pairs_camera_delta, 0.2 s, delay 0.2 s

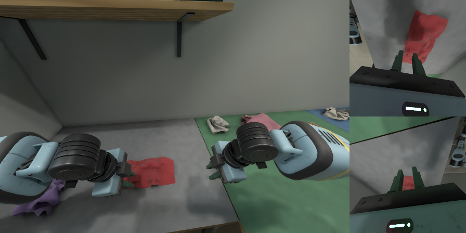R 132 198 418, -27 67 69, 10 74 -67, 25. L -150 212 392, 22 63 75, -10 -75 66, 25. Base. Head -6 34. Camera 502, 0 -82 -57

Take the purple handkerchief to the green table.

R: position x=-13 y=-3 z=+5 rotation rx=-2.3 ry=+5.8 rz=+3.4 | L: position x=-18 y=-8 z=-1 rotation rx=-2.4 ry=-4.9 rz=-3.4 | base forward=+0 left=+0 turn_left=+0.0
